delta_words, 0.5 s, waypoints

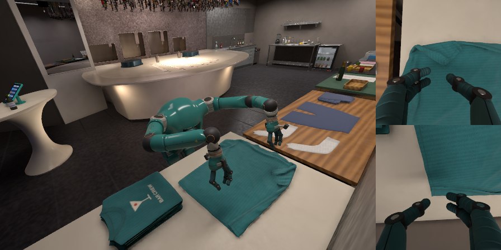R 115 604 534, 18 95 -24, 79 0 61, 30, tips 0 -24 146, 12 23 147, -12 23 147. L 468 603 804, 19 95 -24, -79 1 -61, 29, tips 0 24 145, 12 -23 147, -12 -22 147. Base. Camera 788, -3 48 88, 100 6 0

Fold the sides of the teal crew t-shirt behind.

R right 1 close 1t500500500i500500500m500500500 L right 1 open 1t500501500i500500500m500500500 B493452513
